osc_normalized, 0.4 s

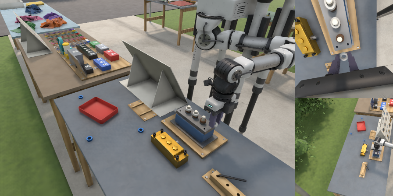R 500 298 128, -1 0 -100, -100 1 1, 24. Base. Camera 1037 599 639, -48 -66 -58, -81 58 0

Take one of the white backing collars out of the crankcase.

[0.005, 0.317, -0.476, 0.000, 0.000, 0.000, 0.69, 0.000, 0.000, 0.000]
